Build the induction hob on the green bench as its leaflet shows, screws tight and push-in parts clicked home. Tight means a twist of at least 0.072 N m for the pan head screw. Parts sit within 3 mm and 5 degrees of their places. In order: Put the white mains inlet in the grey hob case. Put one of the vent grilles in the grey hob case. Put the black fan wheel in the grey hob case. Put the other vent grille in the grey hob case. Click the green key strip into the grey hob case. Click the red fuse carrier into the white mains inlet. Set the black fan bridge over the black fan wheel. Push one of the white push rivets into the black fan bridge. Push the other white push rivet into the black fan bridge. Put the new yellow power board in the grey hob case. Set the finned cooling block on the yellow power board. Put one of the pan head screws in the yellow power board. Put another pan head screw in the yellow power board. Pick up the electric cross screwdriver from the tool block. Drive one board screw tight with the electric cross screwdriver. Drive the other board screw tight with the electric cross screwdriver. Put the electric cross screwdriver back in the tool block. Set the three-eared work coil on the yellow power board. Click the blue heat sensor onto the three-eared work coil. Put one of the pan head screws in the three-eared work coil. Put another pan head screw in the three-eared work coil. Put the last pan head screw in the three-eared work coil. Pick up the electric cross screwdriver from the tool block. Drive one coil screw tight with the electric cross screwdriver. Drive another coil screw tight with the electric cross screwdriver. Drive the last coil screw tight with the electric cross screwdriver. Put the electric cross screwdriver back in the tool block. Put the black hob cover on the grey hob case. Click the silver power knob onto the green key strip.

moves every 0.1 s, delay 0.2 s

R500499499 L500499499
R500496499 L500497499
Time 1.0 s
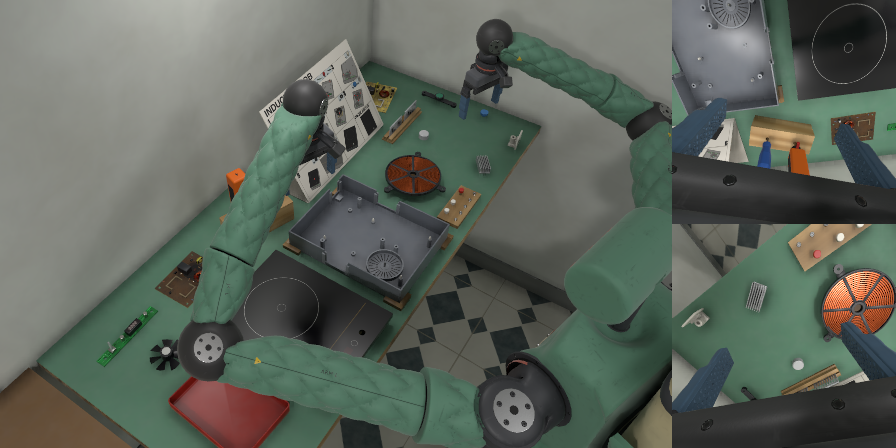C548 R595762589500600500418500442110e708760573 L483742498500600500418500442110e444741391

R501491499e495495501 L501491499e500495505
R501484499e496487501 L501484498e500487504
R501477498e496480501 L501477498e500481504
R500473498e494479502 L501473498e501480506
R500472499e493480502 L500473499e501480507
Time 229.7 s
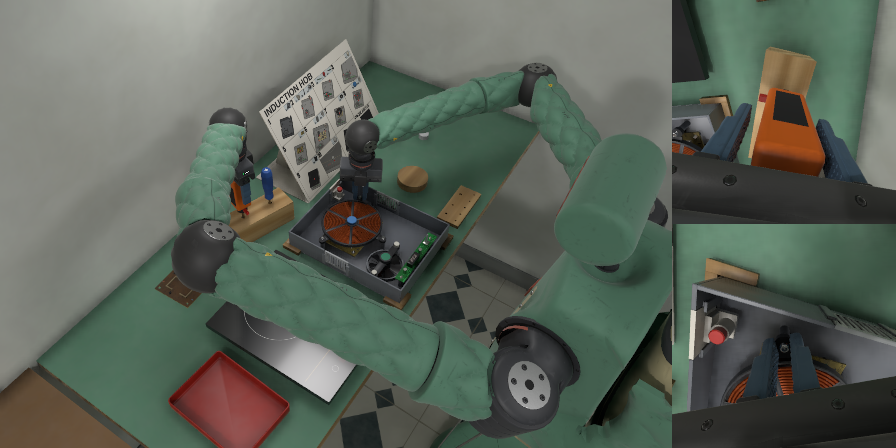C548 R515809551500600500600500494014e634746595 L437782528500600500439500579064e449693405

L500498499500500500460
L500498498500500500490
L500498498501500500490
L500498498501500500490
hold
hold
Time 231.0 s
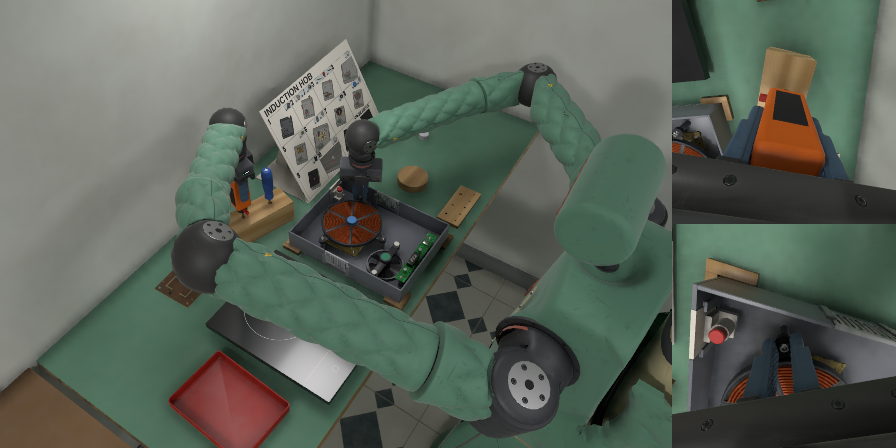C548 R515805551500600500600500494014e634743595 L437778528501600500439501579042e450691404

R537472497500466500500e528490502 L502455498500501500500
R546481496500457500530e538493502 L507457497500502500500
R550488496500451499500 L523467492500505500500
R549490496500451499529 L541477487500509500500
R550491495500451499500 L556487482500513500500e502489493
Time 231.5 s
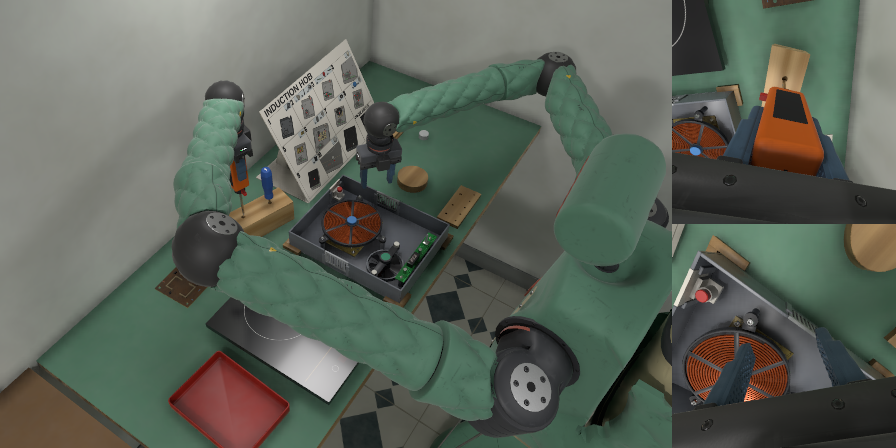C548 R534793550499600500586500552077e651738596 L441759527500600500442500581042e453683401

R550493495500454500512 L562494480500516500500e501491494
R545496495500464500500 L567499479500518500500e501494496
R535499496500477499500 L567502479500519499500e501498500
R518500498500489499500 L563507480500517499500e501500504
R506499499 L557513482500514499500e501502507
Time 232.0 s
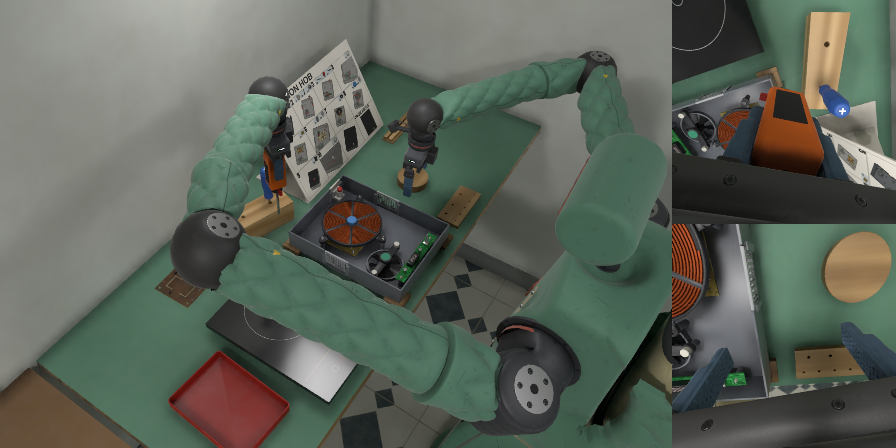C548 R555791549499600501535500594110e674737594 L469756519499600501463499593042e454676394

L540519487500509499500
L521521492499505499500
L508517496
L503511498500501500500
L501504498
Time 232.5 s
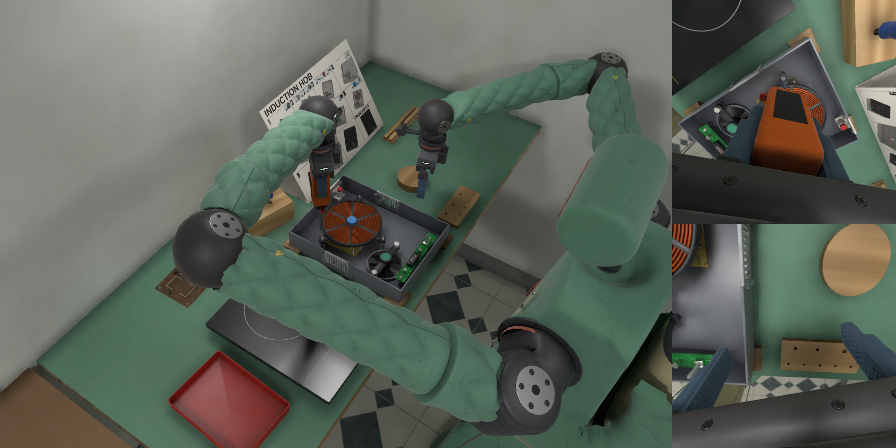C548 R558791549500600500529500596110e676737594 L490765513500600500481500598042e454677396

hold
hold
hold
L499501500
L499505500
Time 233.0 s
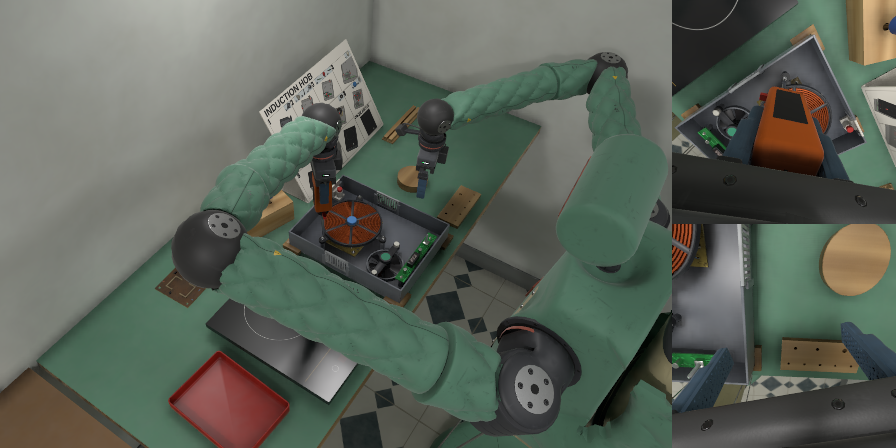C548 R558791549500600500530500596110e676737594 L490767513500600500481500598042e454678396

L499507500
L500508499
L500508498
L500508498
L500509499
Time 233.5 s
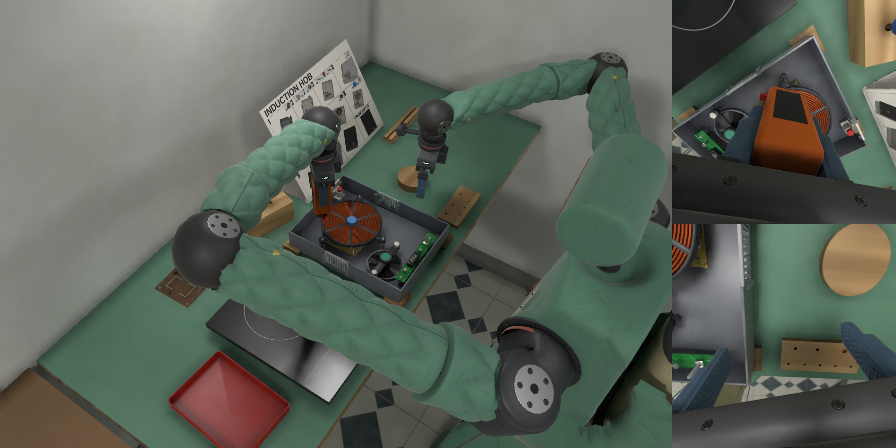C548 R558791549500600500530500596110e676737594 L490770514500600499481501598042e453680397

hold
L500510499
hold
hold
hold
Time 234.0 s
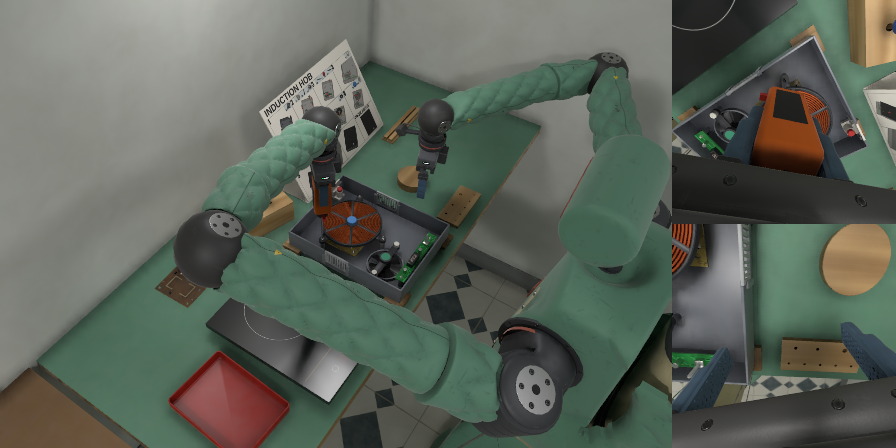C548 R558791549500600500530500596110e676737594 L490770514500600499481501598042e453680398

hold
hold
hold
hold
L500509498
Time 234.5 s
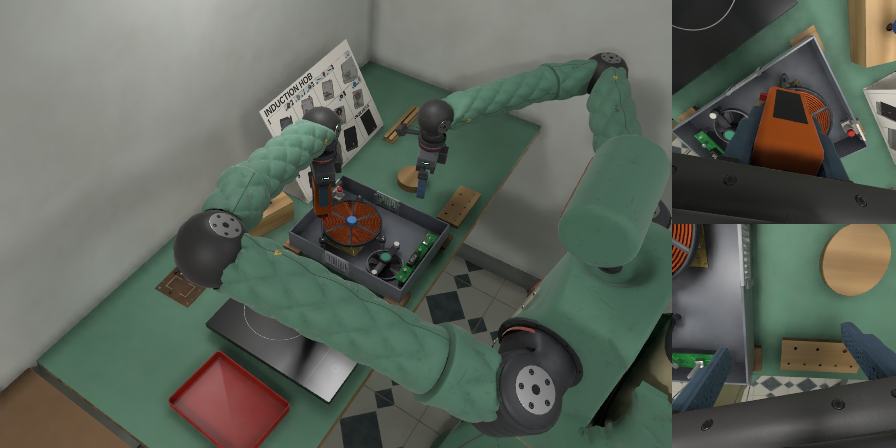C548 R558791549500600500530500596110e676737594 L490770514500600499481501598042e453680398

hold
L500509498
L500509498
hold
L500509498
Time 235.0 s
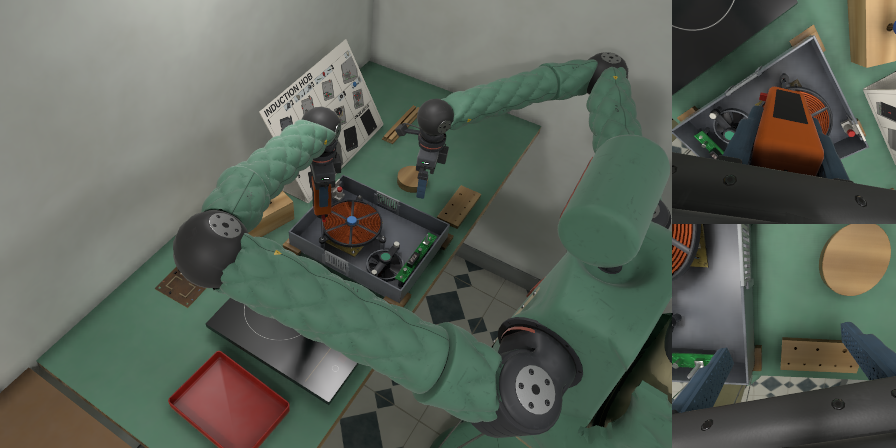C548 R558791549500600500530500596110e676737594 L490771514500600499481501598042e453680398

hold
hold
L500509498
hold
hold
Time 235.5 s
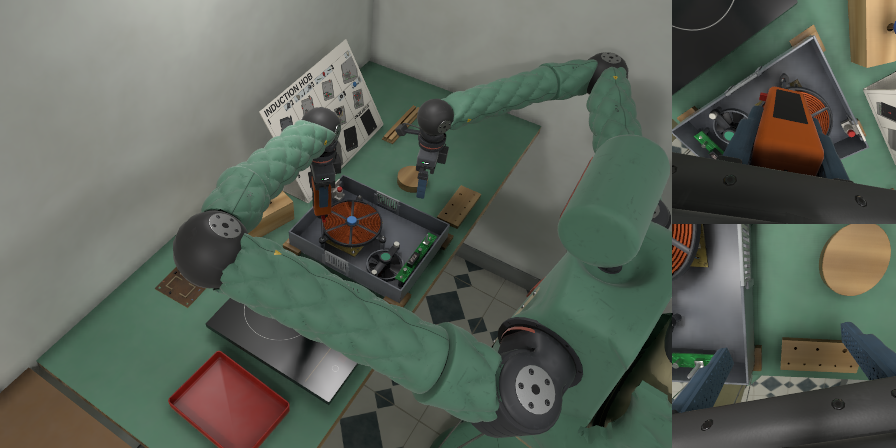C548 R558791549500600500530500596110e676737594 L490771514500600499481501598042e453680398

hold
L500508498
hold
hold
hold
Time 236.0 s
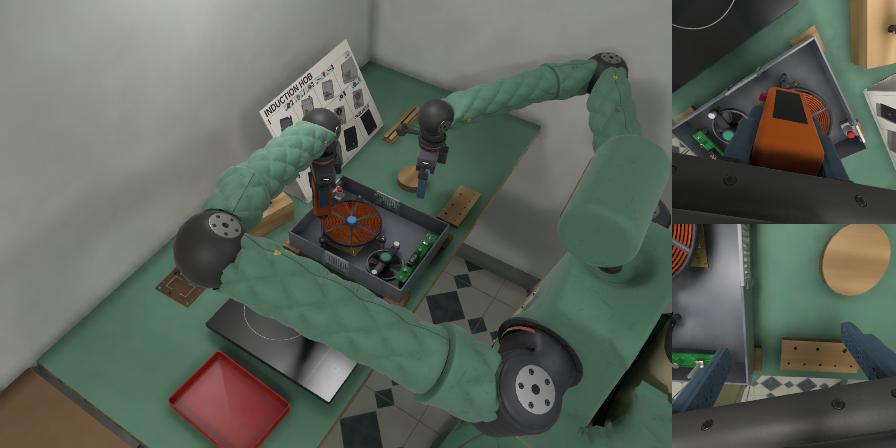C548 R558791549500600500530500596110e676737594 L490771514500600499479501598042e453680398

hold
hold
hold
L500504498501498500500
L500501498501494500500
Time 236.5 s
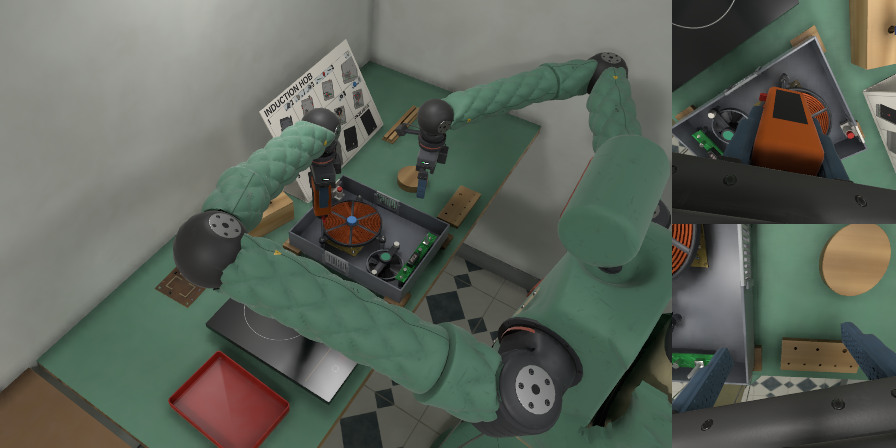C548 R558791549500600500530500596110e676737594 L490771514500600499479501598042e453680398

L500498498
L501496498501498500500
L501493498501499500500
L501488498
L501481498
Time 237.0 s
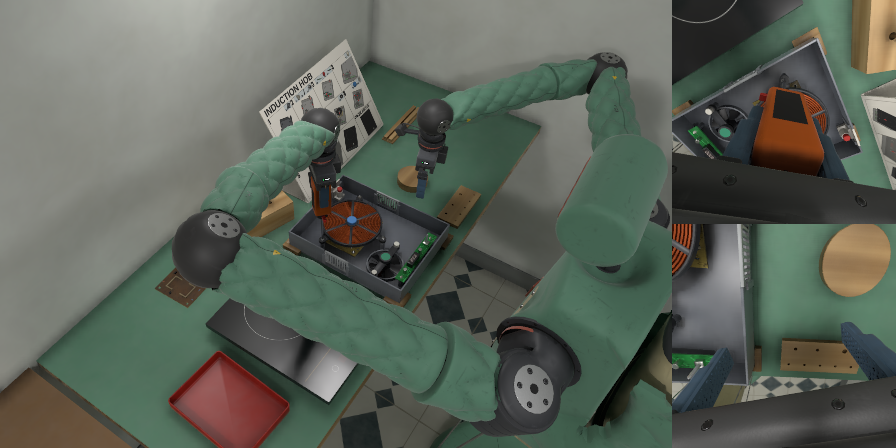C548 R558791549500600500530500596110e676737594 L490771514500600500474500596042e453679397

L502476498e504493503
L511473499e507489505
L523473499500501500500
L539479499500503500500
L553485499500503500500
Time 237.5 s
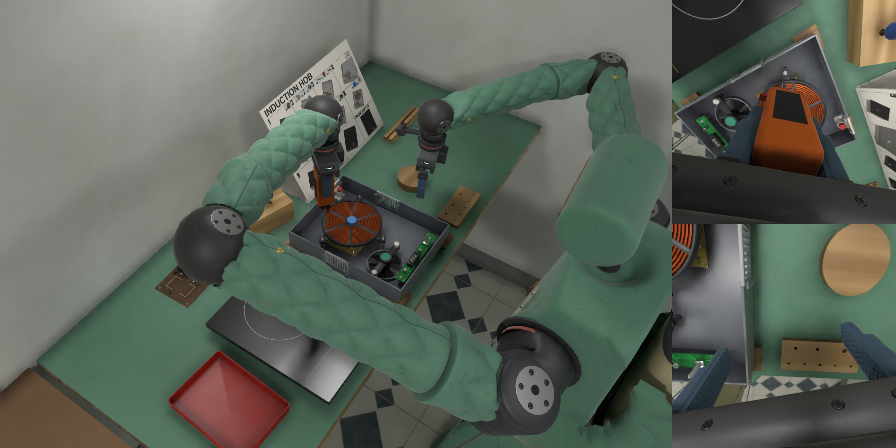C548 R558791549500600500530500596110e676737594 L496759514500600500474500597042e456674396

L560494498500503500500
L560499498500503500500
L554506498500503500500
L543512499500502500500e512499530
L527518498500502499500e507505524
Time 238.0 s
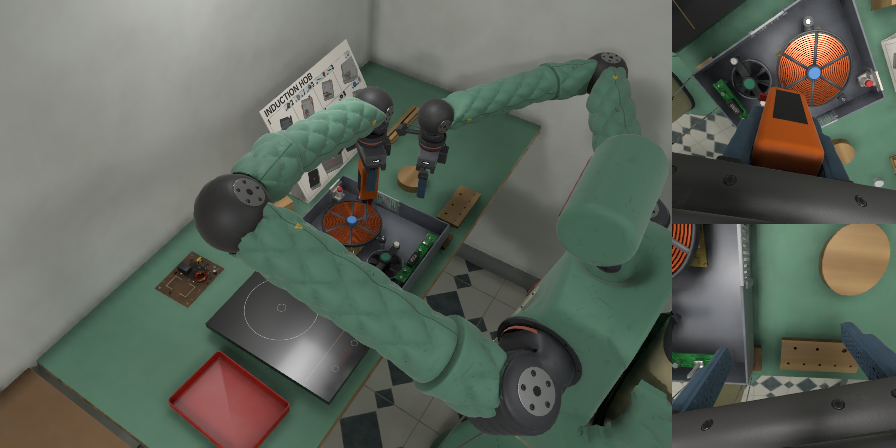C548 R559791549500600500530500596110e676737594 L522758514499600500479500598042e463667408

L512518498e501509517
L502514498e497511510
L500508499e498509509
L500503498
hold
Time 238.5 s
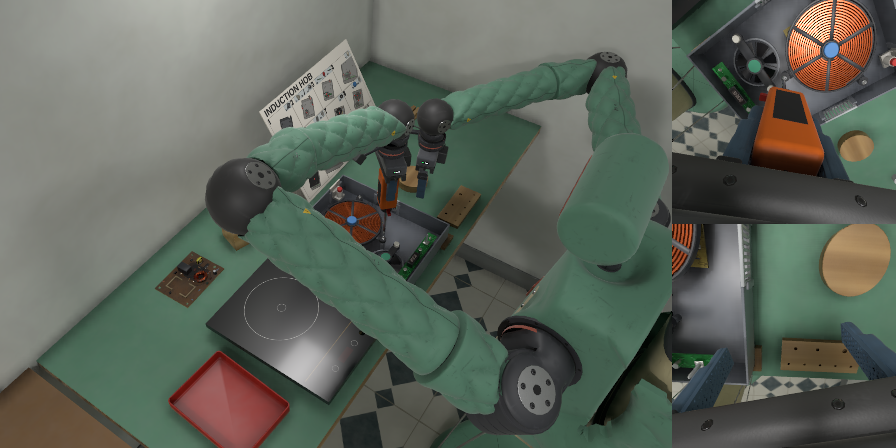C548 R558791549500600500530500596110e675737594 L530767514500600500481500598042e465668414

hold
hold
L500502500
L499507500
L499509500
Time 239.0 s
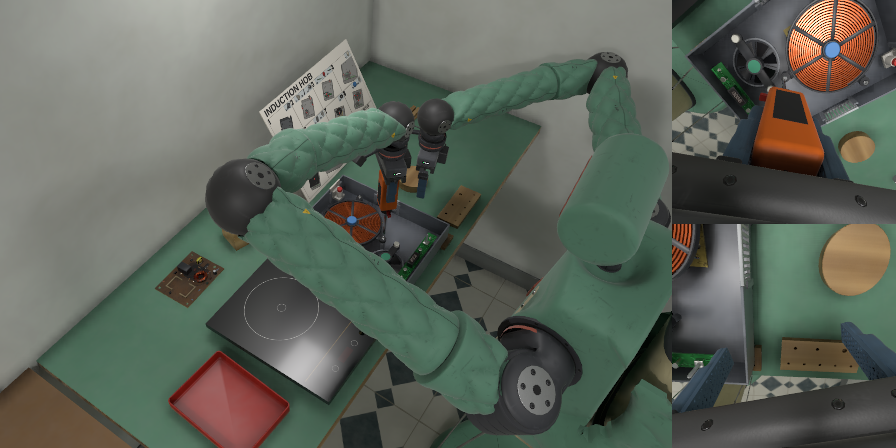C548 R558791549500600500530500596110e676737594 L530768514500600500481500598042e465669414

L500508499
L500507498
L500508498
L500509498
hold
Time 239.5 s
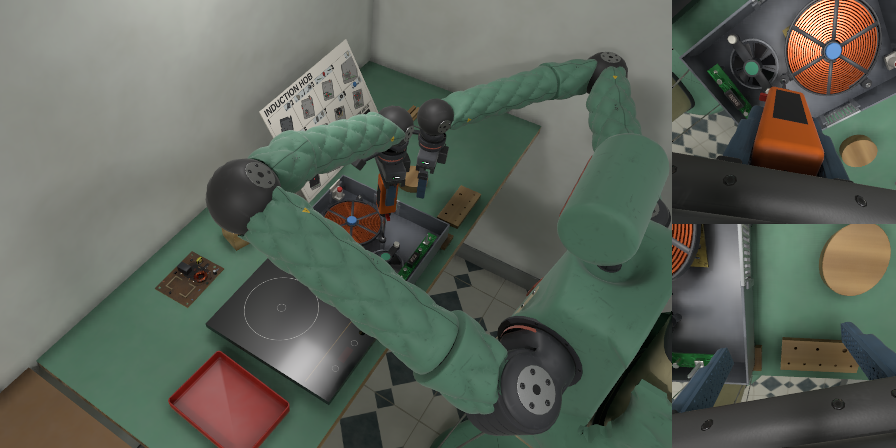C548 R559791549500600501530500596110e676737594 L530770514500600500481500598042e464670416

hold
L499509499
hold
L500509498
hold
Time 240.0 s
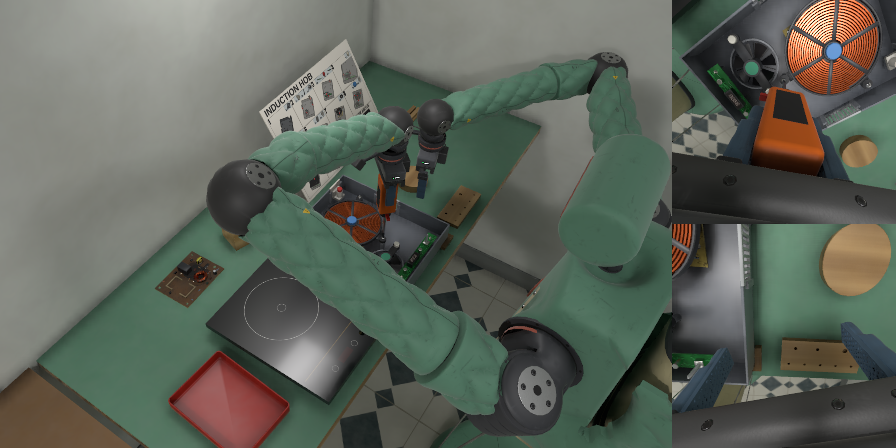C548 R558791549500600500530500596110e676737594 L529770515500600499481501598042e464671416

L500509498
hold
hold
L500509498
hold
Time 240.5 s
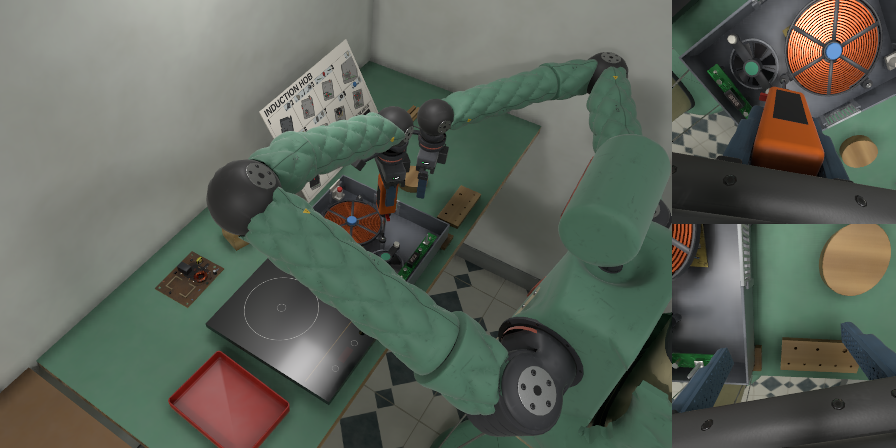C548 R558791549500600500530500596110e676737594 L530771515500600499481501598042e464671416

hold
hold
hold
hold
L500509498
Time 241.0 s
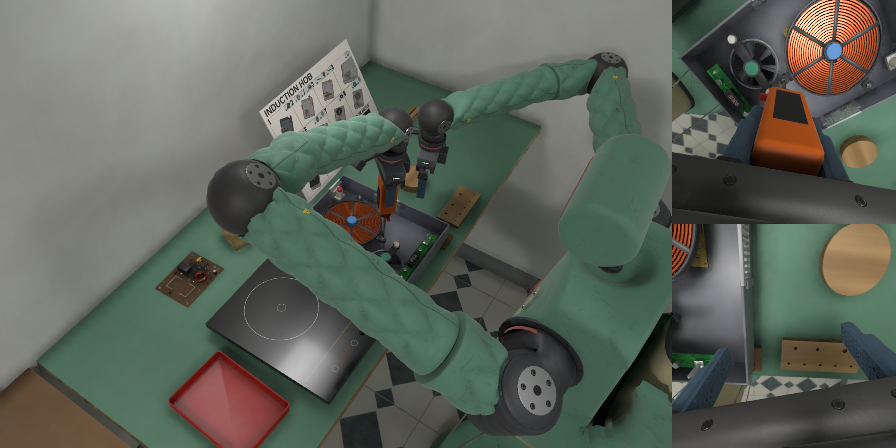C548 R558791549500600500530500596110e676737594 L530771515500600499481501598042e464671416

hold
hold
hold
hold
hold
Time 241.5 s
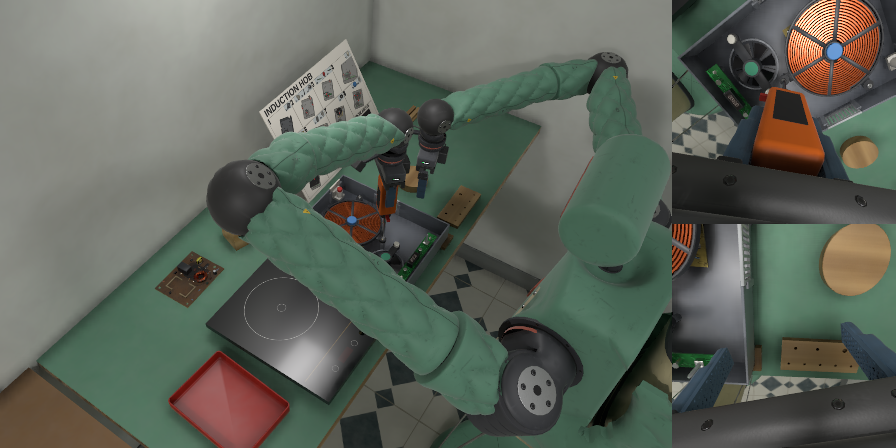C548 R558791549500600500530500596110e676737594 L530771515500600499480501598042e464671416

hold
hold
hold
hold
L500508498
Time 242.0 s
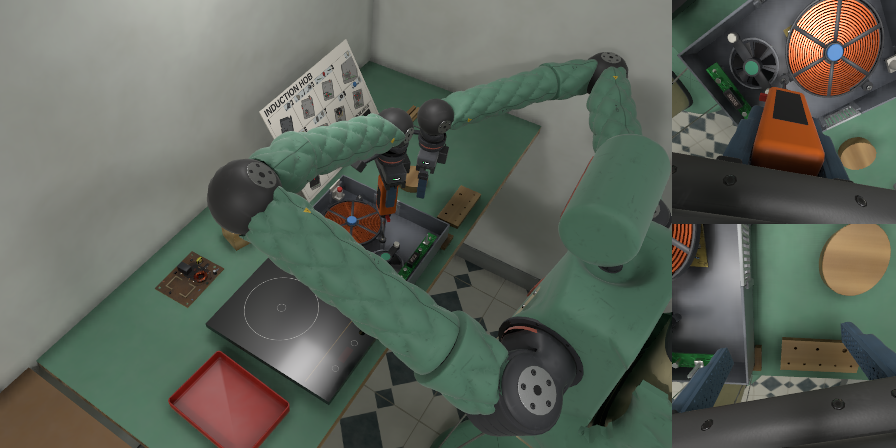C548 R558791549500600500530500596110e675737594 L530771515500600499479501598042e464671416

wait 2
L500504499501498500500
L500501499501494500500
L500498499
L500496498501497500500
L500493498
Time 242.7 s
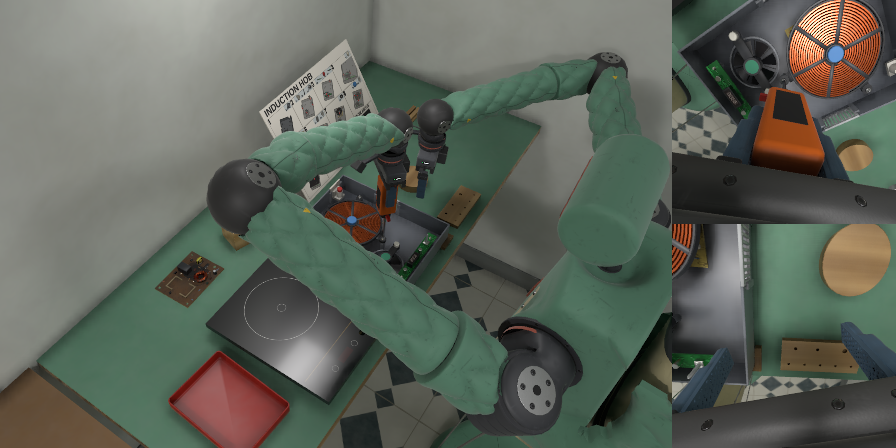C548 R558791549500600500530500596110e676737594 L529771515500600499474501597042e465670416

L500488498
L501481498
L501476500
L498472507
L493471516500501500500
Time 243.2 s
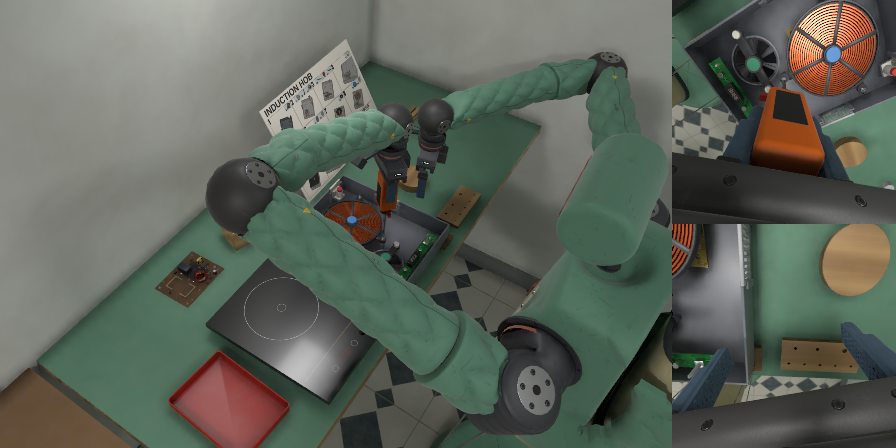C548 R558791549500600500530500596110e676737594 L529765515500600500473500596042e465667414

L487477533500503500500
L482486546500503500500
L480495555500503501500
L480500555501503501500
L482506549501503501500
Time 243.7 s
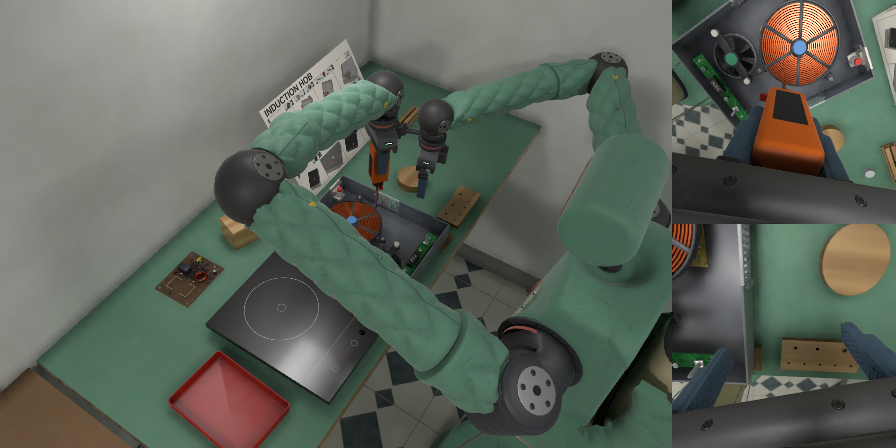C548 R558791549500600500530500596110e676737594 L522756533500600499477501597042e468670423

R500498498500500500500 L485512540501503500500e509522536
L490517524
L496519510
L499515501
L500509498
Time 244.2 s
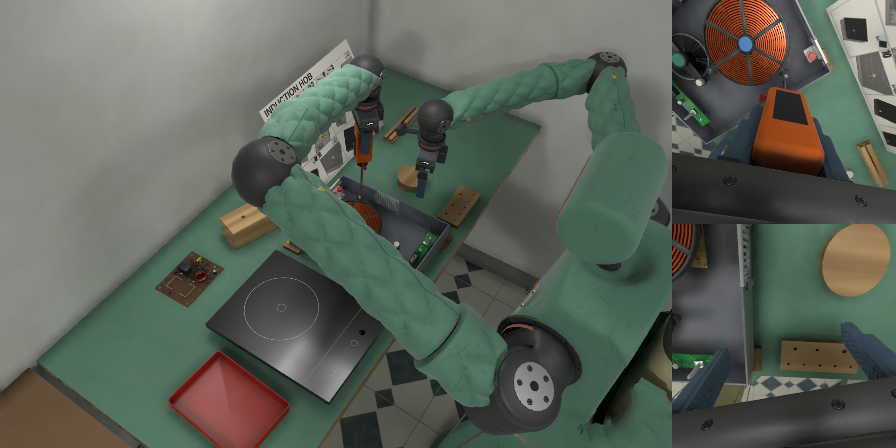C548 R558791549500600500530500596110e675737594 L515764551500600500481500598042e471677435

L500503498
hold
L501498499
hold
L500499498
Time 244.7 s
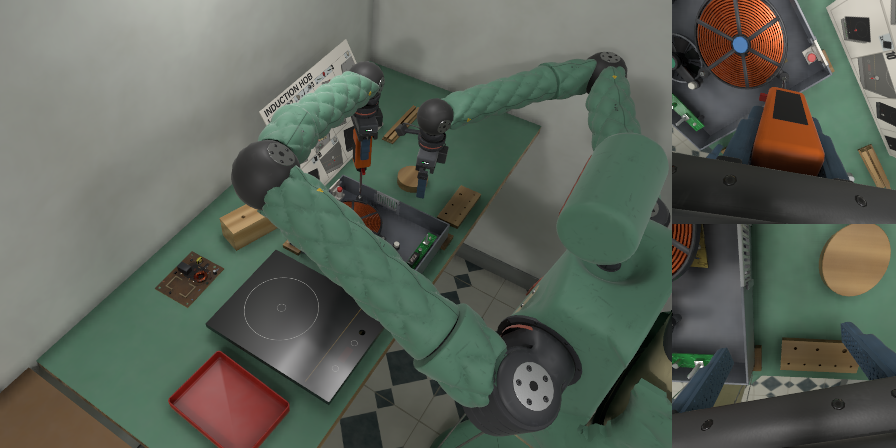C548 R558791549500600500530500596110e676737594 L515767551500600500481500598042e471679436

L500503498
L500507499
L500509499
L500508499
L500507498
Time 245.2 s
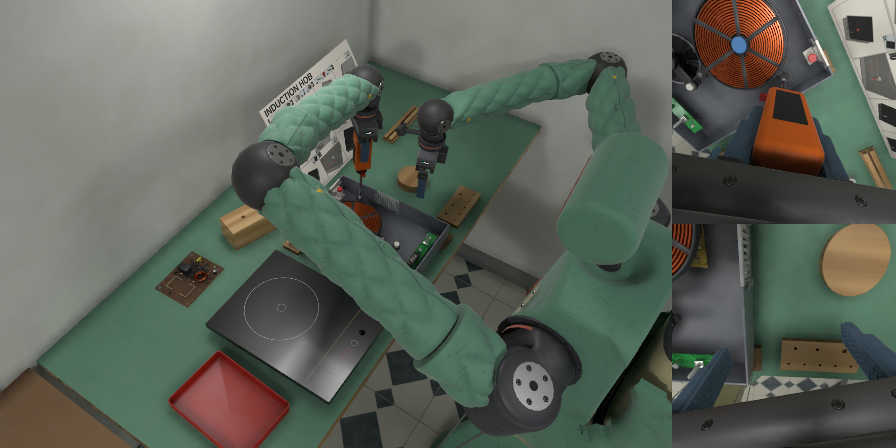C548 R558791549500600500530500596110e676737594 L515770551500600500481500598042e470680437

L501508498
hold
L500509499
hold
hold
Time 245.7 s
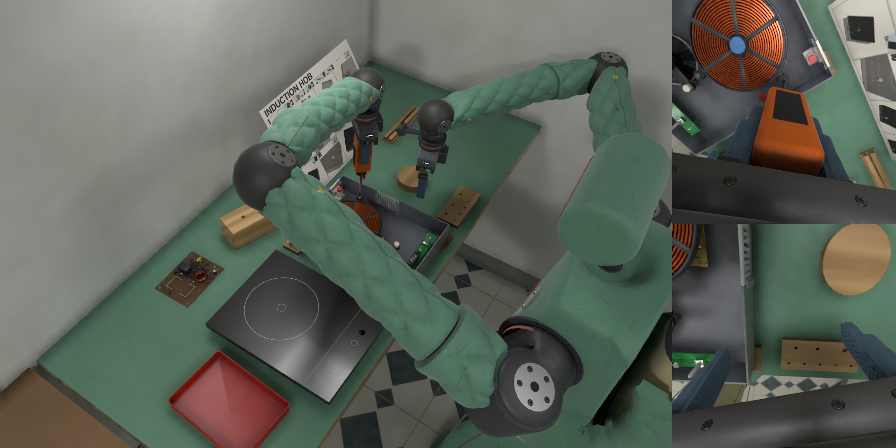C548 R558791549500600500530500596110e675737594 L516771551499600500481500598042e471681438

hold
hold
hold
L500509498
hold
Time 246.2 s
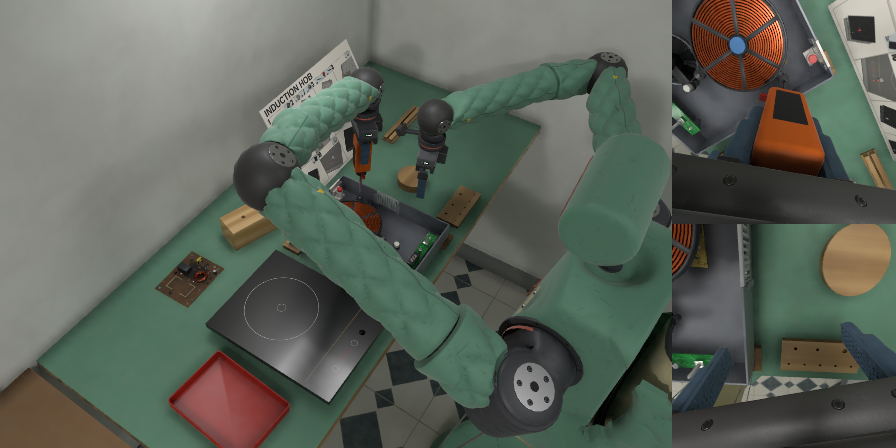C548 R558791549500600500530500596110e675737594 L515771552500600500481500598042e471681438

hold
hold
hold
hold
hold
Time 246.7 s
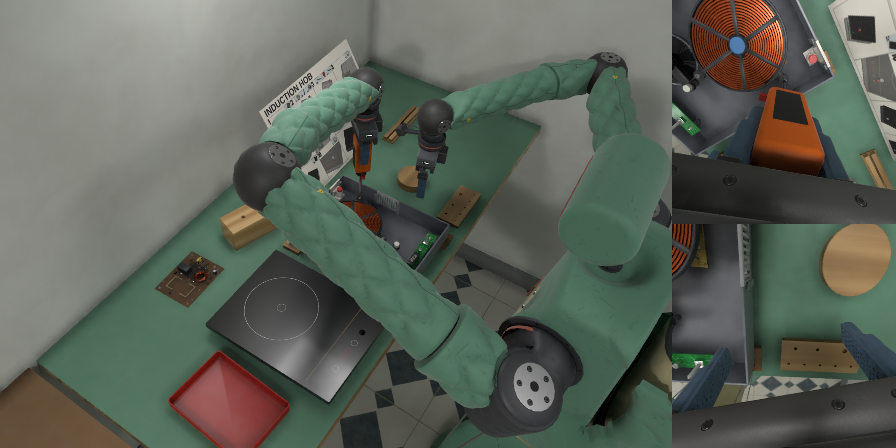C548 R558791549500600500530500596110e675737594 L515771552500600500481500598042e471681438

L500508498
hold
L500508498
hold
L500508498
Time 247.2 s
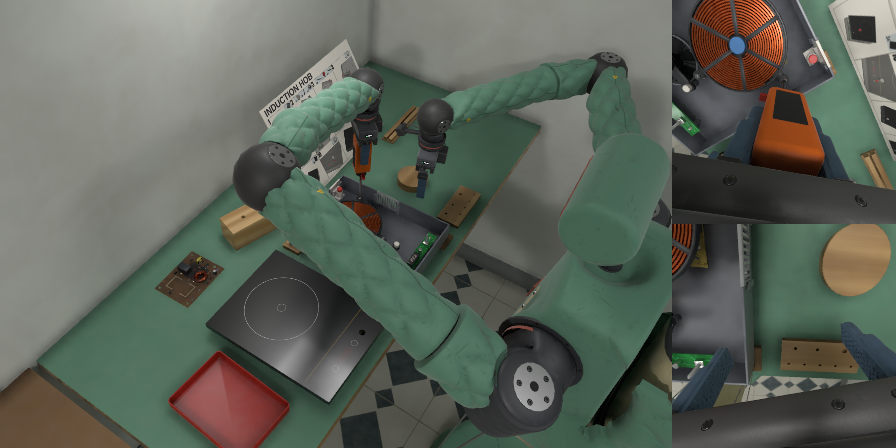C548 R558791549500600500530500596110e675737594 L515771552500600500481500598042e471681438

hold
hold
hold
hold
L500509498
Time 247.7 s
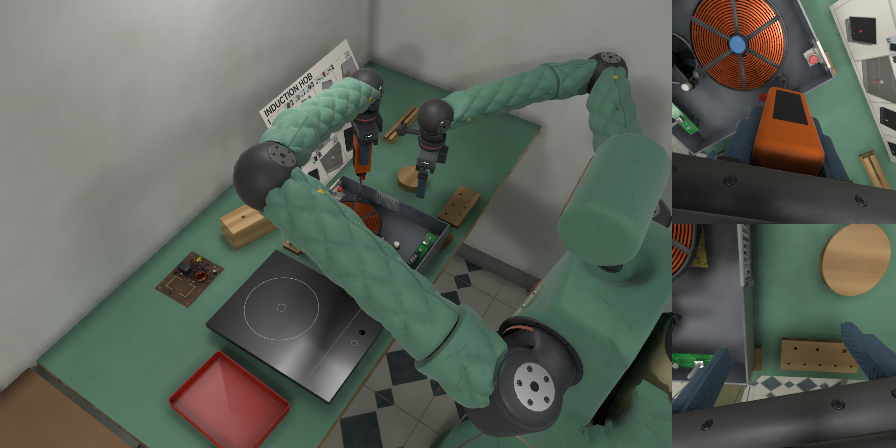C548 R558791549500600500530500596110e675737594 L515771551500600500479500598042e471681438

hold
hold
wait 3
L500505498501498500500
L500501498501494500500
L500498498500494500500
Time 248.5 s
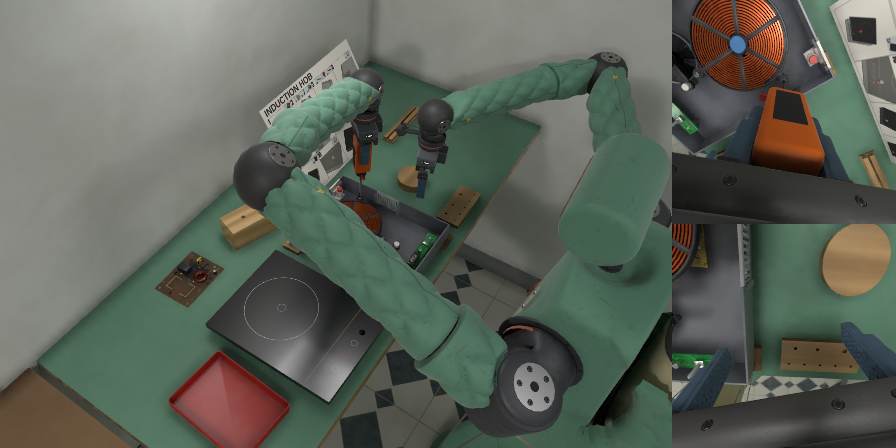C548 R558791549500600500530500596110e675737594 L515771551500600500478500598042e471681438

L500496498
L500493498
L500488498501500500500
L501480498
L499473496
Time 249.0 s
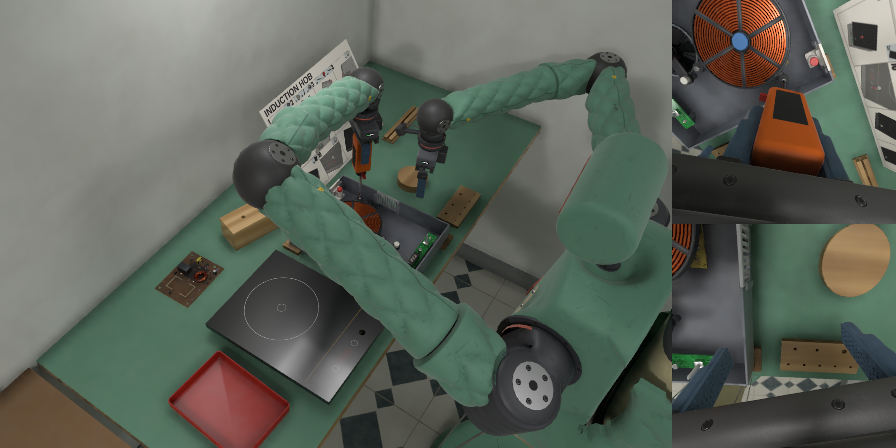C548 R558791549500600500530500596110e676737594 L515770552500600500473500596042e471679437

L492466486500498500500
L482463474500497500500
L468467463500495500500
L457477459500494500500
R500499498 L449484461500492500500
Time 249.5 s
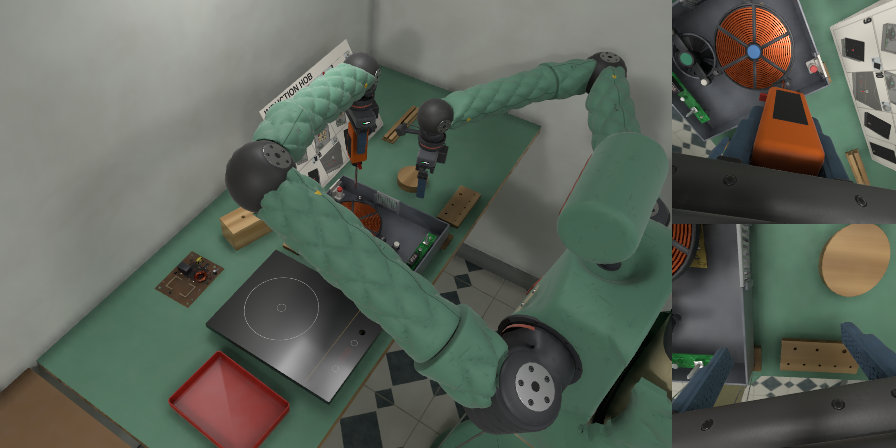C548 R558791549500600500530500596110e675737594 L508755543500600500469500595042e468672424

L445489467500492500500e482504464
L441491473500491500500e484506469
L440493477500491500500e486509474
L437495482500491500500e487512481
L435498487500491500500e488515488
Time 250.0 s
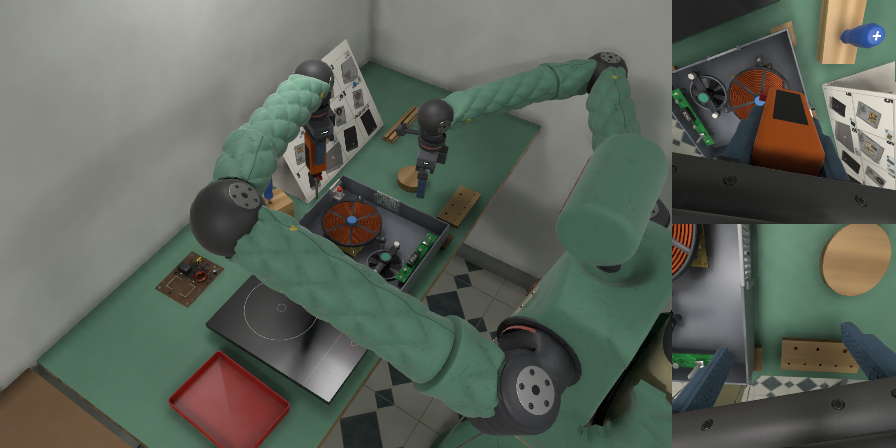C548 R558791549500600500530500595110e676737594 L480749527500600501455500589042e459672403

L435500495500491500500e490516498
L435504500500492501500e492519507
L439512507500493501500e493523516
L448519512500495501500e495525523
L465523511500496501500e496523523
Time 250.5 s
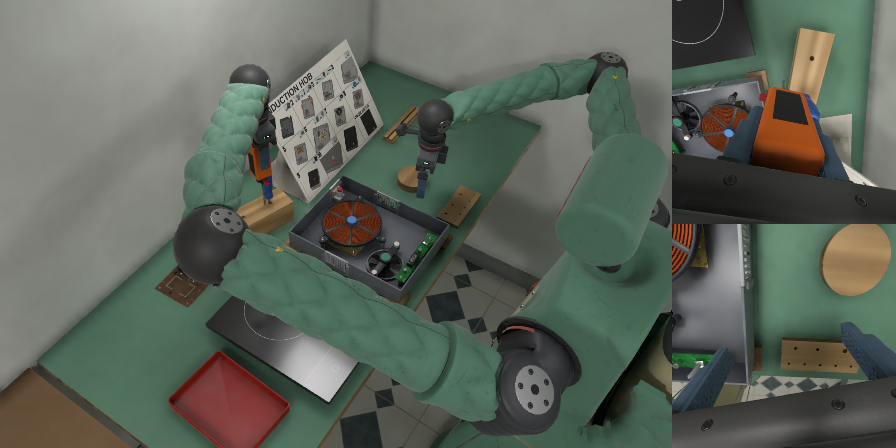C548 R558791549500600500530500596110e676737594 L447752524500600500443500582042e454679398

L483523506e496520518
L496517502e497516513
L500510499501500500500e499511511
hold
hold
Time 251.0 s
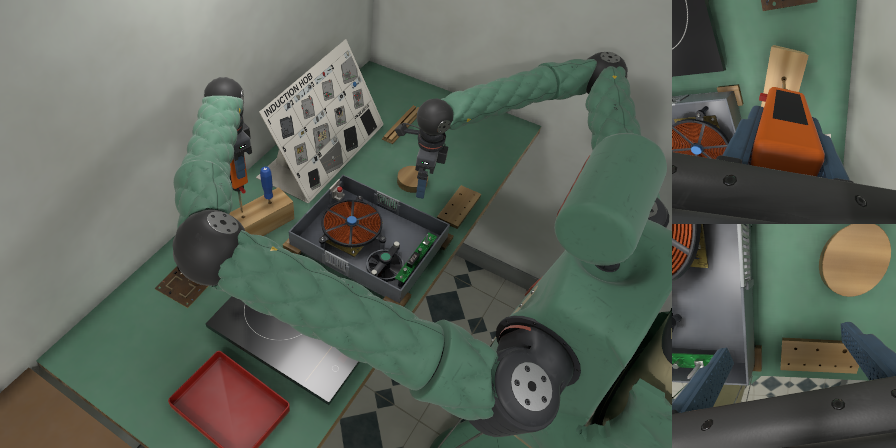C548 R558791549500600500530500596110e676737594 L437763528500600500440500580042e452685402

hold
hold
L500501499
L500505499
L500512498
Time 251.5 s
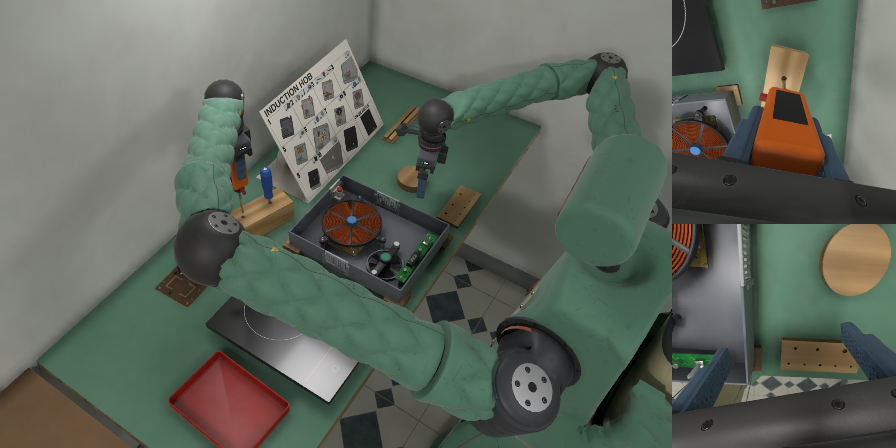C548 R558791549500600500530500596110e676737594 L437763528500600500440500580042e452685402

L500519498
L500526498
L501529499
L501525499
L501518498
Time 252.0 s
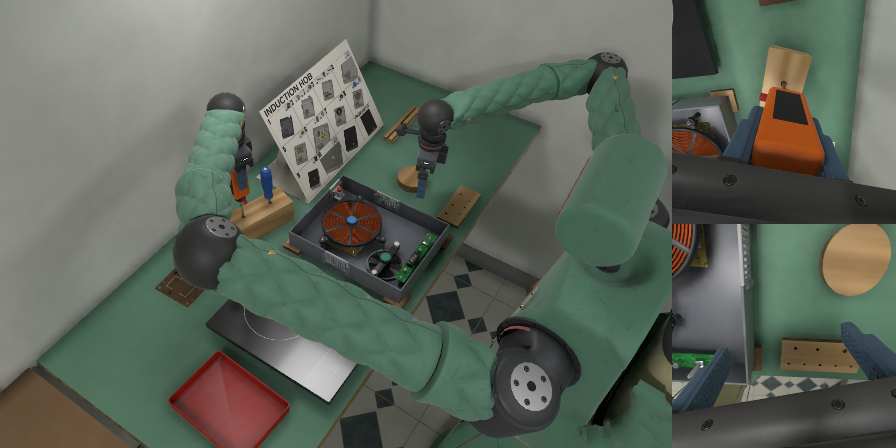C548 R558791549500600500530500596110e676737594 L437775528500600500440500580042e450690404

L500512498
L500507498
hold
L501499499
hold
